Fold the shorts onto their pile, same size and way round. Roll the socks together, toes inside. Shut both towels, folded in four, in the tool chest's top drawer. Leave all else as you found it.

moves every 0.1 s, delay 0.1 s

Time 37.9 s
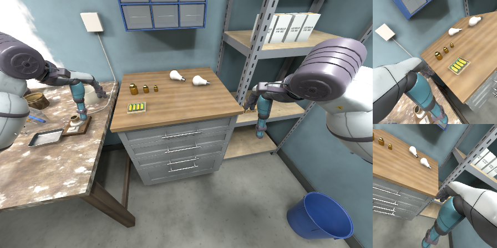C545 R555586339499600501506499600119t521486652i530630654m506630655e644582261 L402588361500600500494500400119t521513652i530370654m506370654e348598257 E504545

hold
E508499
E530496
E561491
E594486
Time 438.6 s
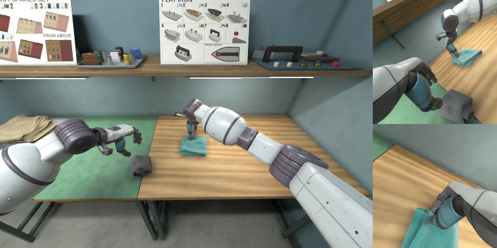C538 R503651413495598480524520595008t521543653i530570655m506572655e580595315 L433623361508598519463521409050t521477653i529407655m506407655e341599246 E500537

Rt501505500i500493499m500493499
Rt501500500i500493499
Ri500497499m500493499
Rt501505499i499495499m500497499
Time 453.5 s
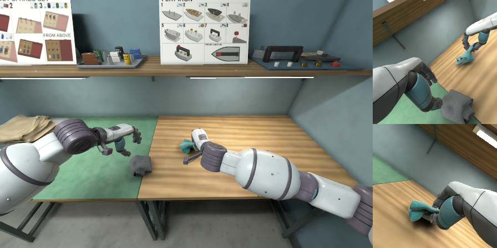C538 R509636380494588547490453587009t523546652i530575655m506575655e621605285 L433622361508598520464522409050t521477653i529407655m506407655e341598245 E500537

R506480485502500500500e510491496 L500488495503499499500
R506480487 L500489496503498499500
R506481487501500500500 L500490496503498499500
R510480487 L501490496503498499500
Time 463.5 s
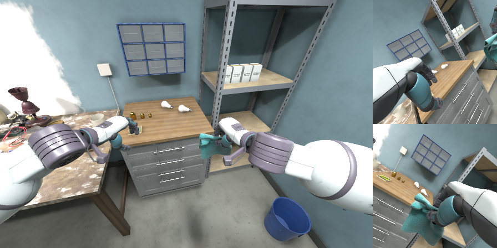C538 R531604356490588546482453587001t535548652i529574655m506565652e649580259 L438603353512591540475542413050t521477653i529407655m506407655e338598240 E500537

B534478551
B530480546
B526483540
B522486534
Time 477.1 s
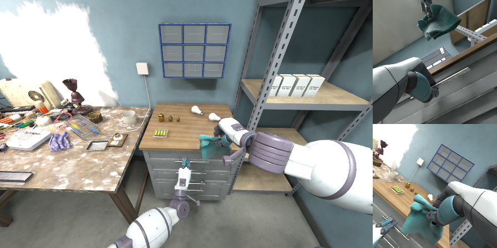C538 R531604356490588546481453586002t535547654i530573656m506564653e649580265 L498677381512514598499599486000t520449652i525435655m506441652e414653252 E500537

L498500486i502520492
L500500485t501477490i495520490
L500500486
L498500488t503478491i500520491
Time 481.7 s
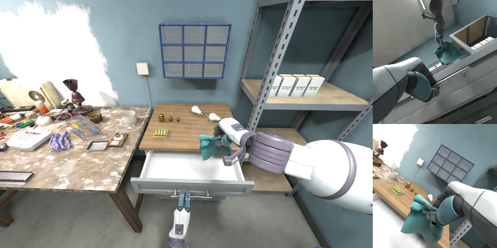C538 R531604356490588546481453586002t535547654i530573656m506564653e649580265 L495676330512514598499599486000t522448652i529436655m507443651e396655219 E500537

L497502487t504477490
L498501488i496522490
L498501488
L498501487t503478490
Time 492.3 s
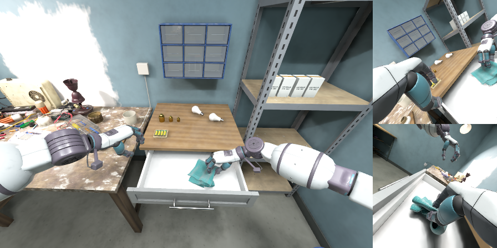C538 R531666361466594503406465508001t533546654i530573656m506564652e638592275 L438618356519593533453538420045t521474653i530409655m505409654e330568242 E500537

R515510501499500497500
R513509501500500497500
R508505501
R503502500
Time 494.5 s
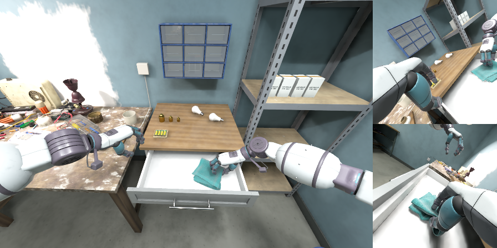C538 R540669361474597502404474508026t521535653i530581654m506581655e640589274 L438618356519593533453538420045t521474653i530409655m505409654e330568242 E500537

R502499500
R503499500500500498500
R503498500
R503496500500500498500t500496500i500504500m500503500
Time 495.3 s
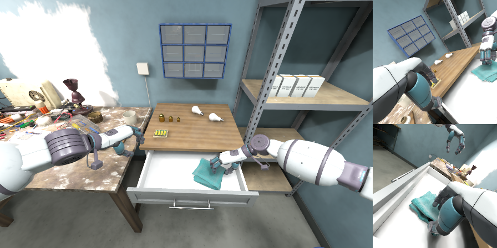C538 R543667361479598502403479508050t521523653i530593655m506593655e641586274 L438618356519593533453538420045t521474653i530409655m505409654e330568242 E500537

R503491500500500499500
R502485499499502499500
R501477500500503500500
R501472500500504500500
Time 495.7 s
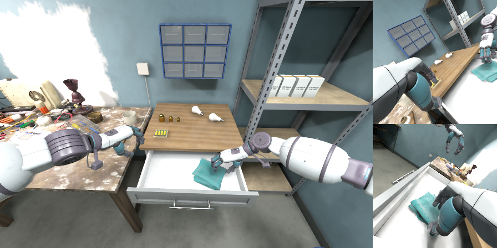C538 R544663361481598502402481510052t521522653i530594655m506594655e643583274 L438618356519593532453538420045t521474653i530409655m505409654e330568242 E500537

R502472500500506500500t500501500i500499500m500499500
R505472497500510501500e515482487
R510472494501514503500e519480479
R512472493501516503500e520480474
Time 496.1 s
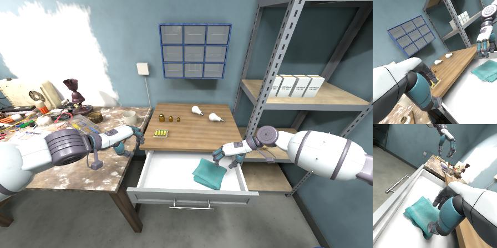C538 R545650360481598504404481520051t521523653i530593655m506594655e648576270 L438618356519593533453538420045t521474653i530409655m505409654e330568242 E500537

R512471494501516503500e518480475
R511473493501516503500
R511473493502516503500
R511472494502516503500
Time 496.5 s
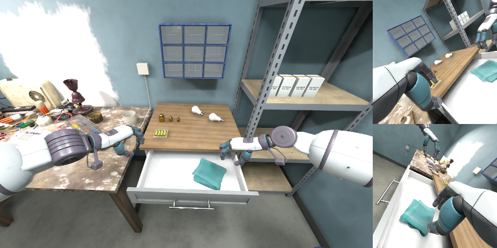C538 R550638358479597510412477542050t521523653i530593655m506593655e656567259 L438618356519593533453538421045t521474653i530409655m505409654e329568242 E500537

R510474494501515503500
R506483496500510502500
hold
hold
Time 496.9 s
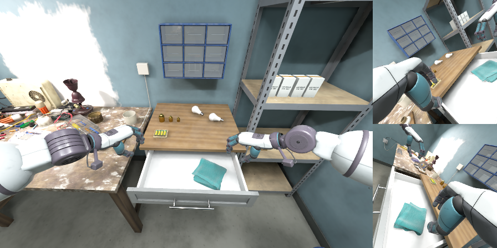C538 R554628356478596517424473559050t521523653i530593655m506593655e661561250 L438618356519593533453538421045t521474653i530409655m505409654e329568243 E500537

hold
hold
hold
R501494498501507501500 L502497499500498500500t500503500i500498500m500497500
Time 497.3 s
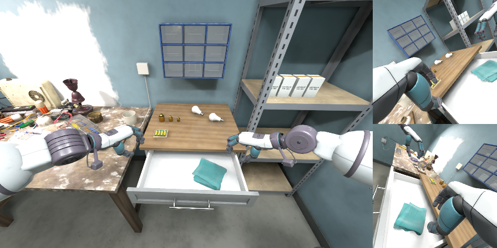C538 R554628355478596516424473559050t521523653i530593655m506593655e661561250 L438618356519593532453538420045t521474653i530409655m505409654e330568242 E500537

R502487497502514501500 L504494499499496500500
R502483495503517501500 L505493499500495500500
R501484495503517501500 L505493499500495500500
R501484496502517502500 L505493500500496500500
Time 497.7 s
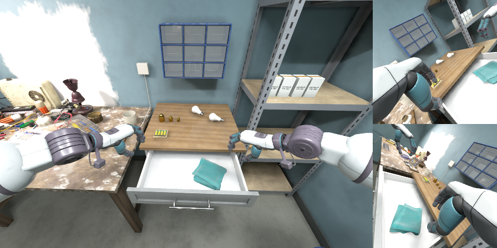C538 R555623355480596522435470570050t521523653i530593655m506593655e662559246 L440616356518593533457537418050t521477653i530407655m505407654e330569243 E500537

R501484498502517502500 L505493500500496501500
R501484498503517501500 L505494500500495500500
R501485497503517501500e501500498 L505493500500495500500
R501484497503517502500 L505492499500495500500
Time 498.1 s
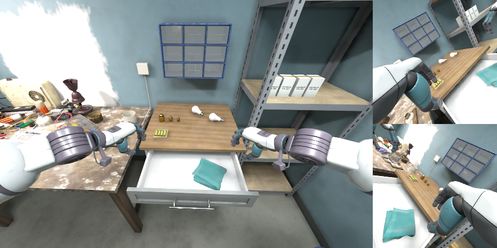C538 R555616354485594530456466583050t521523653i530593655m506593655e663560242 L442613356515593534462537415050t521477653i530407655m505406654e331571246 E500537

R501484498503516502500 L505493500501496500500
R501491498501510501500 L503497500
L501499500500499501500
hold
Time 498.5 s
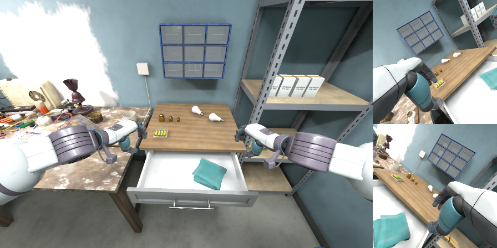C538 R556610353489593536476463590050t521523653i530593655m506593655e663561243 L443611356513593535467538413050t521477653i530407655m505406654e333573248 E500537

hold
hold
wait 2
L500501499
hold
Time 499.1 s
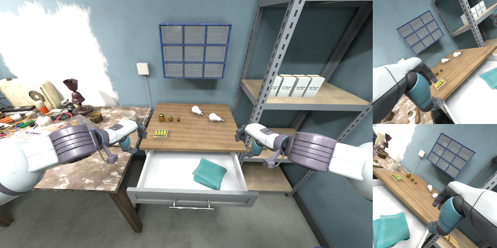C538 R556611353490593536476463590050t521523653i530593655m506593655e663561243 L444610356513593535467537413050t521477653i530407655m505406654e333573248 E500537

hold
hold
B500500502
B499501506
B499501513
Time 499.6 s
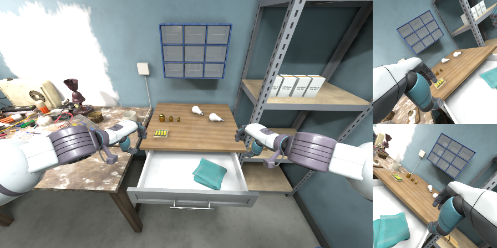C538 R556611353490593536476463590050t521523653i530593655m506593655e663561242 L443611356513593535467537413050t521477653i530407655m505406654e333573249 E500537

L500500500 B498501520
R499500500 B497502527
B496503533
B496503540
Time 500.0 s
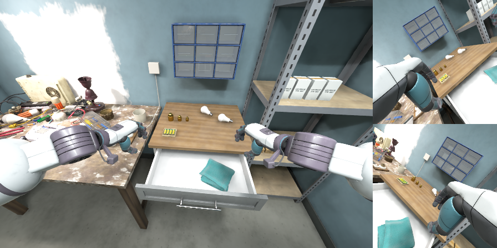C538 R556611353489593536476463590050t521523653i530593655m506593655e664561241 L444611356513593535467537413050t521477653i530407655m505406654e333573251 E500537

B495503546
B494504552
B494504557
B493504562
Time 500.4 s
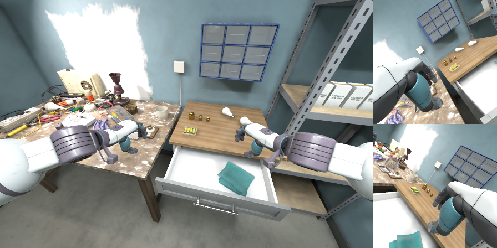C538 R556611353490593536476463590050t521523653i530593655m506593655e664561239 L444611356513593535467537413050t521477653i530407655m505406654e334573252 E500537

B493505566
B493505570
B492505574
B491505578
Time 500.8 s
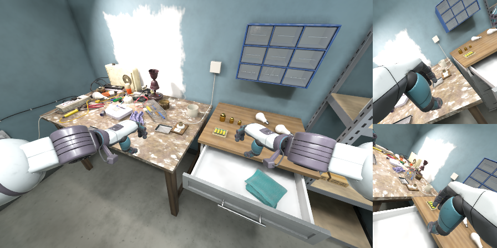C538 R556611353490593536476463590050t521523653i530593655m506593655e665561239 L444611356513593535467537413050t521477653i530407655m505406654e335573253 E500537

B491506580
L500499499 B491506581
B491506583
B491506584
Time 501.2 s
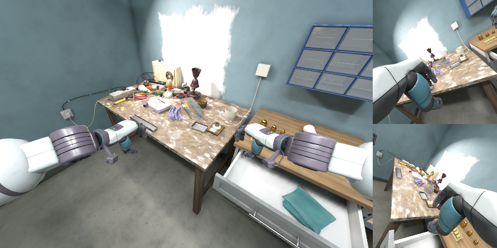C538 R556611353490593536476463590050t521523653i530593655m506593655e663561243 L444611356513593535467537413050t521477653i530407655m505406654e333573248 E500537

B491506584
B491506584
B491505583
B491505582
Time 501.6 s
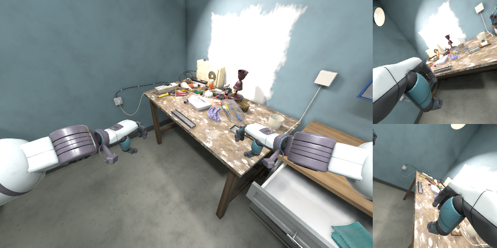C538 R556611353490593536476463590050t521523653i530593655m506593655e665561238 L444611356513593535467537413050t521477653i530407655m505406654e335573254 E500537

B491506579
B491506577
B492505574
B493505570
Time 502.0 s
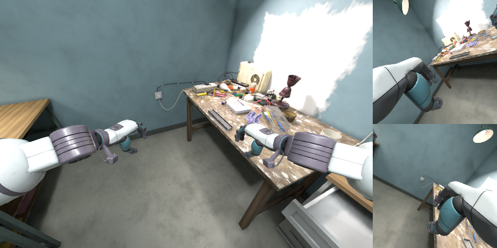C538 R556611353490593536476463590050t521523653i530593655m506593655e665561239 L444611356513593535467537413050t521477653i530407655m505406654e335573253 E500537

B493505566
B493504561
B494504556
B494504551
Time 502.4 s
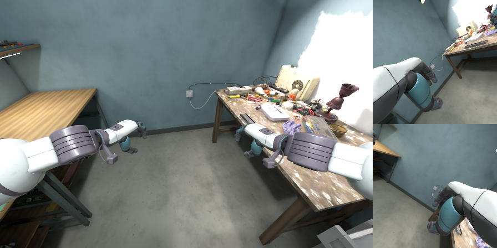C538 R556611353490593536476463590050t521523653i530593655m506593655e664561240 L444611356513593535467538413050t521477653i530407655m505406654e334573252 E500537

B495503545
B496503539
B497502533
B497502526
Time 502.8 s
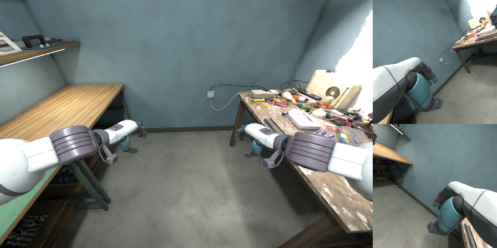C538 R556611353490593536476463590050t521523653i530593655m506593655e664561241 L444611356513593535467538413050t521477653i530407655m505406654e334573251 E500537

B498502519
B499501512
B499500506
B500500504
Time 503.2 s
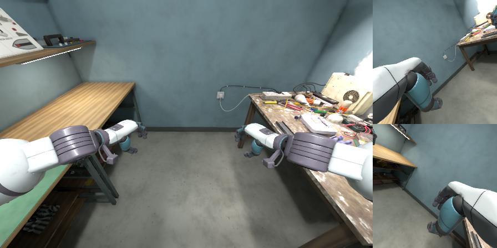C538 R556610353490593536476463590050t521523653i530593655m506593655e663561243 L444611356513593535467538413050t521477653i530407655m505406654e333573249 E500537

B501501508
B501502515
B501503522
B502504529
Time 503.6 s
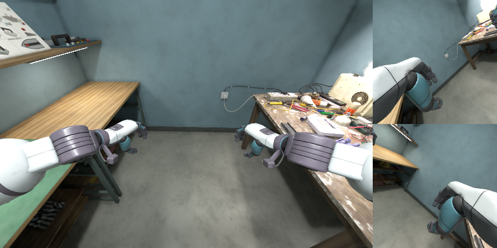C538 R556611353489593536476463590050t521523653i530593655m506593655e663561241 L444611356513593535467537413050t521477653i530407655m505406654e333573250 E500537

B502505535
B502506541
B502506547
B503507552
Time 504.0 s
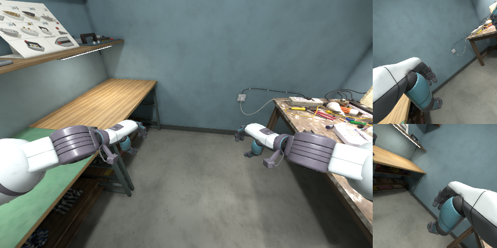C538 R556611353489593536476463590050t521523653i530593655m506593655e664561240 L444611356513593535467537413050t521477653i530407655m505406654e334573251 E500537

B503508557
B503508562
B504509567
B504509571
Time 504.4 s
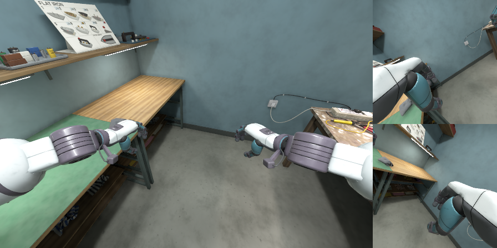C538 R556611353490593536476463590050t521523653i530593655m506593655e663561243 L444611356513593535467537413050t521477653i530407655m505406654e332573248 E500537

B504510575
B504511577
B504511580
B504511582
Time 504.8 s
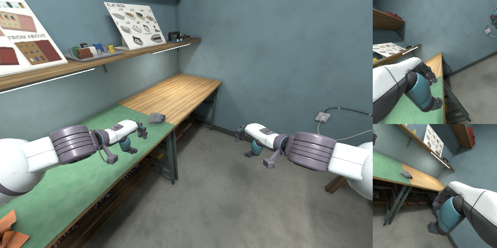C538 R556611353490593536476463590050t521523653i530593655m506593655e665561238 L444611356513593535467537413050t521477653i530407655m505406654e335573253 E500537

B504511583
B504511583
B504511584
B504511584
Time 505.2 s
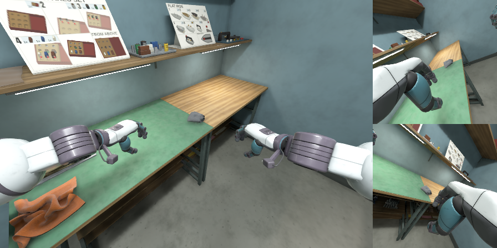C538 R556611353490593536476463590050t521523653i530593655m506593655e665561237 L444611356513593535467537413050t521477653i530407655m505406654e335573253 E500537

B504511583
B504511582
B504511580
B504511577
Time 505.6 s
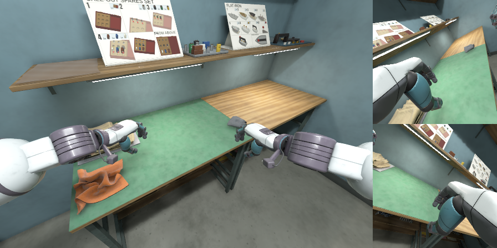C538 R556611353490593536476463590050t521523653i530593655m506593655e665561237 L444611356513593535467537413050t521477653i530407655m505406654e335573253 E500537

B504510574
B504509571
B504509567
B503508562
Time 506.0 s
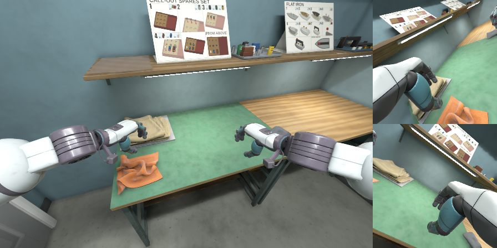C538 R556611353490593536476463590050t521523653i530593655m506593655e665561238 L444611356513593535467537413050t521477653i530407655m505406654e335573252 E500537

B503508557
B503507552
B503506547
B502505541
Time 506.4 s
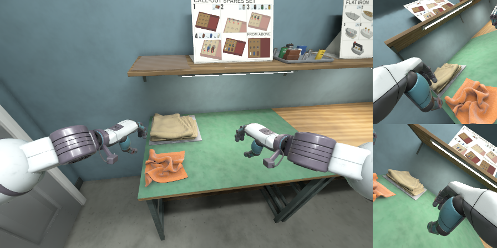C538 R556611353490593536476463590050t521523653i530593655m506593655e664561240 L444611356513593535467538413050t521477653i530407655m505406654e334573251 E500537

B502505535
B502504528
B501503522
B501502515
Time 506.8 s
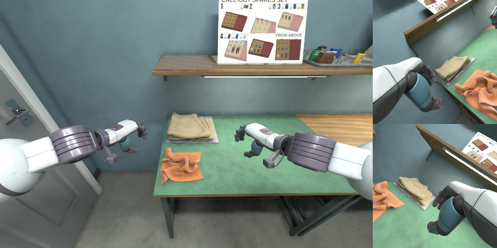C538 R556611353490593536476463590050t521523653i530593655m506593655e663561243 L444611356513593535467538413050t521477653i530407655m505406654e333573248 E500537

B501501508
hold
hold
hold
